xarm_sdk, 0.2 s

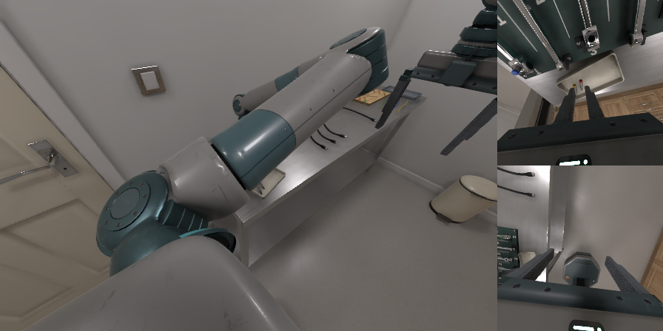R 629 112 293, 0 0 -100, 0 -100 0, 128. L 400 403 52, -12 -51 -85, 98 -22 -1, 24. Camera 106 69 517, 43 59 -69, 81 -59 0
right.set_servo_cartesian([628.6, 112.1, 293.5, 179.9, 0.2, -0.1])
right.set_gripper_position(850)
left.set_servo_cartesian([400.1, 403.5, 52.4, -179.1, 31.6, 78.0])
left.set_gripper_position(161)

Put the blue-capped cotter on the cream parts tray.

right.set_servo_cartesian([628.1, 111.4, 293.9, 180.0, 0.1, -0.1])
left.set_servo_cartesian([389.5, 416.8, 78.2, -177.4, 21.3, 83.0])
